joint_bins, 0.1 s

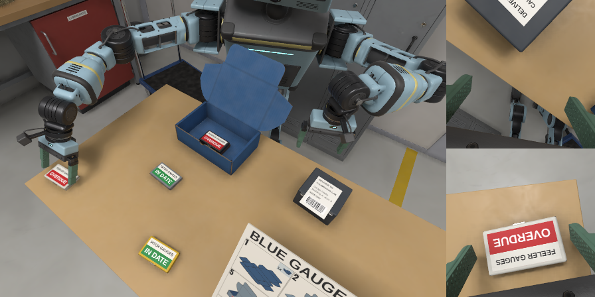R joints 127 55 -104 52 88 -55 -161, 693 -593 36, 46 -17 -87, -32 -95 2, 110. L joints 133 42 -87 106 99 -97 -115, 501 190 130, 1 0 -100, 0 -100 0, 110. Torso joints 312. Base. Camera 1022 -24 712, -61 -9 -79, -18 98 3

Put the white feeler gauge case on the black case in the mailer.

125 127 129 127 128 130 128 255 128 128 128 128 128 128 128 255 128 128 128 128
